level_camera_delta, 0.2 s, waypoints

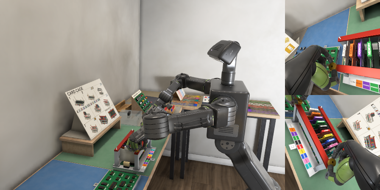R 49 585 1367, 1 100 -1, -95 1 -31, 11, tips 19 28 107, 20 63 109, 7 45 63, -10 43 56, -22 42 51. L -19 595 1122, -1 100 1, 95 1 32, 11, tips 18 -29 107, 19 -63 109, 6 -45 63, -10 -43 56, -22 -42 51. Base. Camera 702, 0 26 97, 100 -2 0

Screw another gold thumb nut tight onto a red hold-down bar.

R499500501500500500489t500510495i501487493m500500500r500500500l501500500 L500501500500500500489t501489495i501514493m500501501r500500500l500500500 B500500500
